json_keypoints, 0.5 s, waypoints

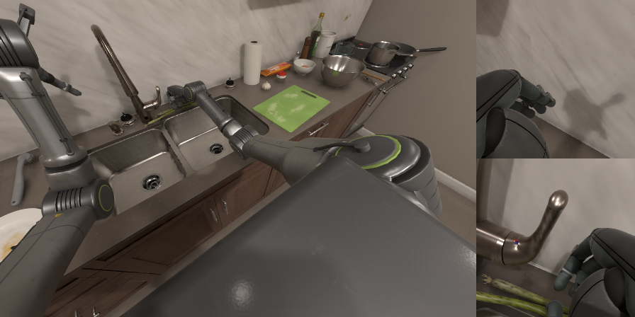R 936 -198 947, 36 29 -89, 93 0 37, 5, tips 20 39 128, 22 72 129, 7 52 88, -12 48 79, -26 47 71. L 794 142 1224, 55 -17 -81, -55 -81 -21, 114, tips 18 13 147, 25 -124 148, 5 -124 149, -15 -125 145, -33 -123 122. Camera 119 -45 1462, 49 -36 -79, -59 -81 0
{"right": {"points": [892.8, -233.0, 1053.4, 923.8, -197.6, 942.3, 947.3, -197.6, 951.7], "thumb": [20.5, 38.9, 127.7], "index": [21.7, 72.0, 129.3], "middle": [7.3, 52.2, 88.4], "ring": [-11.8, 47.7, 78.6], "little": [-25.6, 46.8, 71.0]}, "left": {"points": [727.6, 162.0, 1322.0, 756.9, 87.6, 1210.2, 831.3, 195.7, 1238.2], "thumb": [17.9, 12.6, 147.0], "index": [25.1, -124.1, 148.4], "middle": [4.8, -124.5, 149.1], "ring": [-14.9, -125.3, 144.6], "little": [-33.4, -123.0, 122.4]}}

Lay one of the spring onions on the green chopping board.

{"right": {"points": [896.1, -226.6, 1012.2, 927.5, -191.4, 901.1, 951.0, -191.2, 910.8], "thumb": [20.4, 39.0, 127.7], "index": [21.6, 72.1, 129.4], "middle": [7.1, 51.4, 89.0], "ring": [-11.8, 47.7, 79.5], "little": [-25.4, 46.6, 71.5]}, "left": {"points": [727.4, 162.0, 1321.9, 756.7, 87.5, 1210.1, 831.1, 195.7, 1238.2]}}
